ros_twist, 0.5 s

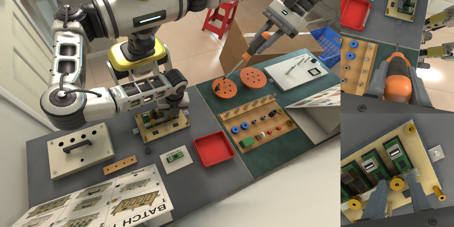R 336 -28 844, 0 0 -100, 34 94 0, 32. L 351 271 1086, -4 -49 -87, -100 8 0, 29. Base. Camera 607 -212 1451, -40 26 -88, 48 88 5

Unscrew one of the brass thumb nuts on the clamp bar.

right_twist: {linear: {x: 0.000, y: 0.000, z: -0.001}, angular: {x: 0.00, y: 0.00, z: 0.00}}
right_gripper: {position: 0.000}
left_twist: {linear: {x: 0.000, y: 0.000, z: 0.000}, angular: {x: 0.00, y: 0.00, z: 0.00}}
left_gripper: {position: 0.001}
cmd_vel: {linear: {x: 0.000, y: 0.000}, angular: {z: 0.000}}
